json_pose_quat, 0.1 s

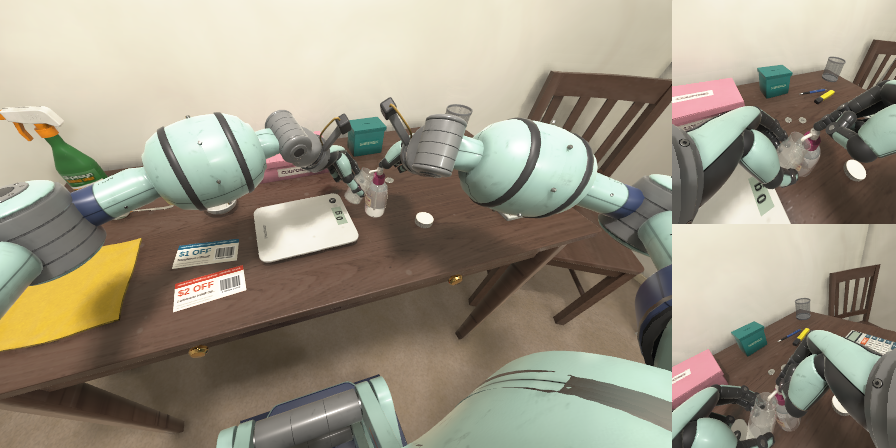R 546 -254 139, 56 33 -76, 51 -86 0, 0, tips 21 44 80, 18 46 124, 6 43 75, -10 40 66. L 550 -200 92, -26 -54 -80, -96 26 14, 34, tips 16 -21 124, 24 -69 125, 6 -70 125, -10 -43 56. Camera 123 -22 448, 66 -20 -72, -28 -96 0
{"right": {"position": [0.546, -0.254, 0.139], "rotation": [0.091, -0.906, -0.247, -0.332], "gripper": 0.000, "thumb": [0.021, 0.044, 0.080], "index": [0.018, 0.046, 0.124], "middle": [0.006, 0.043, 0.075], "ring": [-0.010, 0.040, 0.066]}, "left": {"position": [0.550, -0.200, 0.092], "rotation": [0.285, 0.594, -0.740, 0.136], "gripper": 0.034, "thumb": [0.016, -0.021, 0.124], "index": [0.024, -0.069, 0.125], "middle": [0.006, -0.070, 0.125], "ring": [-0.010, -0.043, 0.056]}}

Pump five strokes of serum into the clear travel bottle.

{"right": {"position": [0.545, -0.253, 0.132], "rotation": [0.093, -0.907, -0.247, -0.327], "thumb": [0.021, 0.045, 0.081], "index": [0.017, 0.048, 0.125]}, "left": {"position": [0.551, -0.200, 0.091], "gripper": 0.020, "thumb": [0.016, -0.040, 0.120], "index": [0.023, -0.059, 0.123], "middle": [0.006, -0.060, 0.122]}}
